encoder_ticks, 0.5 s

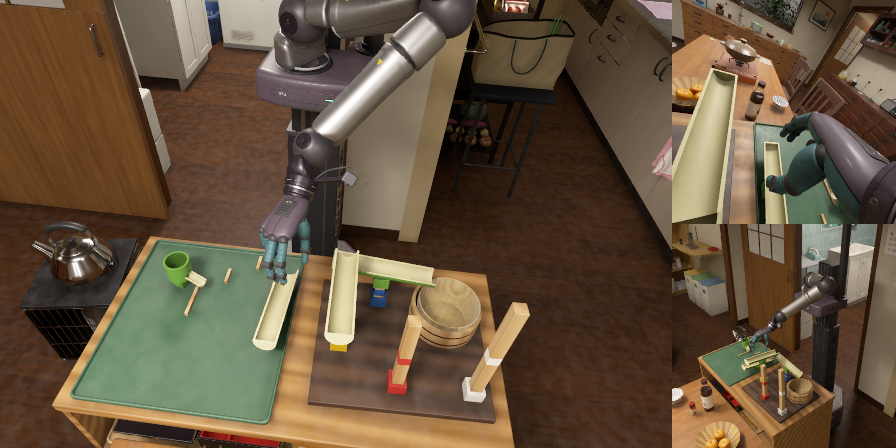R joints -64 74 -52 120 -8 -33 92, 540 89 191, 29 14 -95, 89 -39 21, 63, tips 15 8 124, 23 86 126, 6 86 125, -10 41 66, -21 39 60. Torso joints 874. Base. Camera 1071 246 853, -71 -10 -70, -18 98 4
1323,2892,1451,3414,1960,1671,3091,63,15,8,124,23,86,126,6,86,125,-10,41,66,-21,39,60,874,0,0,2048

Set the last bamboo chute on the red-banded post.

1386,2859,1538,3266,2125,2127,3233,63,15,8,124,23,86,125,6,86,125,-10,41,65,-21,39,59,874,0,0,2048
